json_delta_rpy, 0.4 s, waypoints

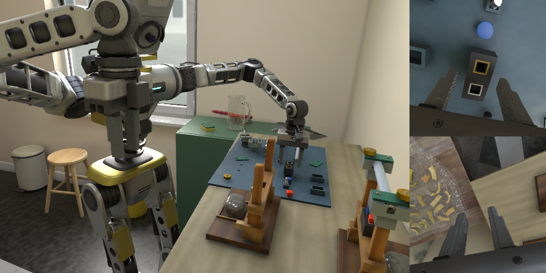R 403 -329 342, 0 0 -100, -20 98 0, 29. L 441 383 67, 0 1 -100, -95 -32 0, 56. Base. Camera 790 -615 532, -57 75 -34, 79 61 2

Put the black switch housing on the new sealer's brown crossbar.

{"right": {"position": {"x": -0.1, "y": 0.1, "z": 0.1}}, "left": {"position": {"x": -0.1, "y": 0.0, "z": -16.6}, "rotation": {"roll": 0.0, "pitch": -0.2, "yaw": 0.0}}}
